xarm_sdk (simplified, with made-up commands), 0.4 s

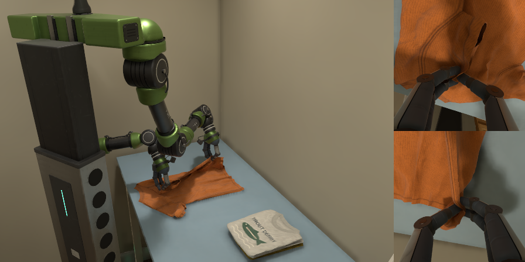R 551 -183 871, 0 0 -100, 26 97 0, 0, tips 0 -5 141, 12 7 145, -12 8 144. L 245 -106 840, 0 0 -100, -27 -96 0, 0, tips 0 4 141, 12 -6 144, -12 -7 145. Base. Camera -771 -1006 1693, 76 52 -39, 56 -83 -3
right.set_servo_cartesian([550.7, -182.9, 870.9, 179.8, 0.0, 165.2])
right.set_gripper_position(0)
right.move_thumb(0.0, -5.5, 141.0)
right.move_index(11.5, 7.0, 144.5)
right.move_middle(-11.5, 7.7, 144.4)
left.set_servo_cartesian([244.6, -106.4, 840.5, -179.8, 0.1, -15.6])
left.set_gripper_position(0)
left.move_thumb(0.0, 4.0, 140.8)
left.move_index(11.5, -6.0, 144.3)
left.move_middle(-11.5, -7.3, 144.8)
base.move(0.0, 0.0, 0.0)

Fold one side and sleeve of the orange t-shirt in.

right.set_servo_cartesian([571.2, -157.0, 879.7, 179.9, -0.1, 166.2])
right.move_thumb(0.0, 10.8, 131.4)
right.move_index(11.5, -9.1, 136.4)
right.move_middle(-11.5, -8.2, 136.4)
left.set_servo_cartesian([236.5, -110.2, 840.8, -179.8, 0.2, -15.6])
left.move_thumb(0.0, -12.7, 131.5)
left.move_index(11.5, 9.8, 136.2)
left.move_middle(-11.5, 9.7, 136.6)
base.move(0.1, 0.0, 0.0)
